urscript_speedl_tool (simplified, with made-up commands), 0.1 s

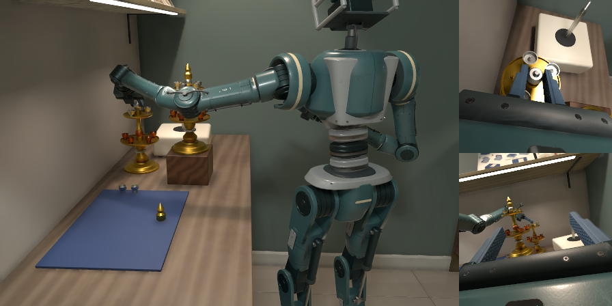R 232 271 1528, -91 -38 17, 18 -1 98, 110. L -376 295 1546, 6 63 77, 100 0 -8, 26. Base. Camera 577, 0 31 95, 100 0 0

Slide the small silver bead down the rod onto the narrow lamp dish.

right: speedl(in_tool([0.000, 0.000, 0.000, 0.00, 0.00, 0.00]), a=5)
right: rq_move(0)
left: speedl(in_tool([-0.026, 0.001, 0.021, 0.00, 0.00, 0.00]), a=5)
left: rq_move(216)
set_base([0.000, 0.000, 0.00])
